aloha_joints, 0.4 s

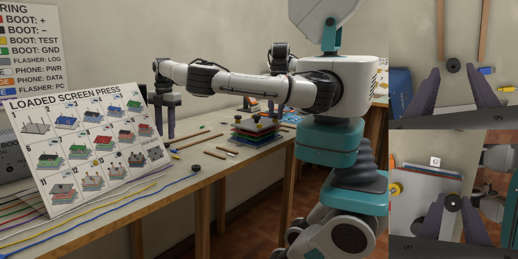R joints 96 24 -72 130 108 -102 -154, 264 -66 102, 0 0 -100, -99 14 0, 29. L joints 99 35 -95 67 -84 93 -59, 577 264 54, 0 0 -100, -100 1 0, 47. Torso joints 282. Base. Camera -136 1072 390, 56 -78 -28, -82 -58 -1
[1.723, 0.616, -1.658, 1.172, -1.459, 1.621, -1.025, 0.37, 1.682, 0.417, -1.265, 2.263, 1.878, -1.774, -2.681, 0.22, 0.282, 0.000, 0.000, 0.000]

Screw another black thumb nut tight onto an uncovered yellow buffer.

[1.723, 0.616, -1.658, 1.171, -1.460, 1.621, -1.025, 0.37, 1.785, 0.443, -1.358, 2.261, 1.918, -1.679, -1.756, 0.16, 0.282, 0.000, 0.000, 0.000]
